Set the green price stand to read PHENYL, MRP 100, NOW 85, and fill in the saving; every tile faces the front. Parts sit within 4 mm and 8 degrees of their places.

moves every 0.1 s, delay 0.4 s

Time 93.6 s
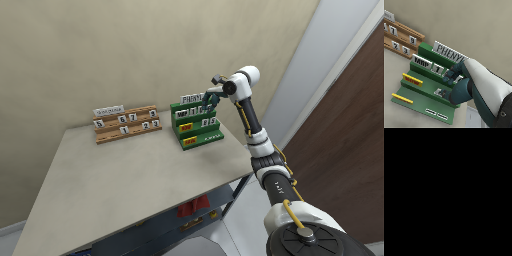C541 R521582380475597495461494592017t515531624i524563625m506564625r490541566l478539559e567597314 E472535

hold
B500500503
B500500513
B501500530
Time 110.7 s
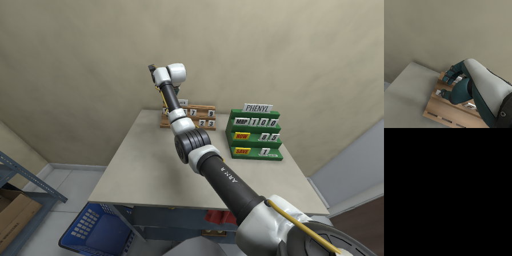C541 R467591415466594502503500600018t515530624i524563626m506563626r490540566l479539560e504579318 E472535

R499517498t500505500m500494500
R500508499t500504500i500496500m500495500
R500502499t500504500i500496500m500495500
Rt500504500i500496500m500495500
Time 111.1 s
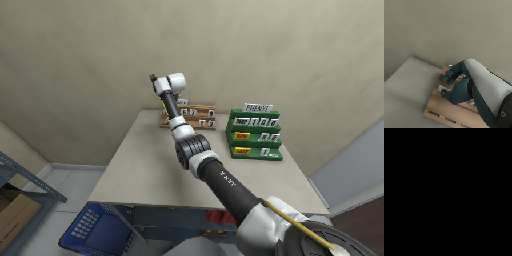C541 R467604414466594501503500600012t515533624i524559625m506560625r490540566l479539560e505586316 E472535

R500498499t500501499i499498500m500499499
Rt501507497i499498499m500498498r500500499l500500499
Rt501513495i498496498m500495497r500500497l500500497
Rt502516494i498494497m499493496l501500497
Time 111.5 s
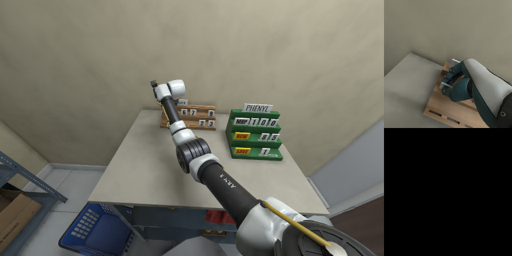C541 R467607414466594501503500600002t515537625i524554625m506554626r490540566l479539560e505587315 E472535

R500494498r500500497
R500486498t501514495r500500497l501501497
R503480496500499500500m500493497
R509479490500497500500r500500497l500500498
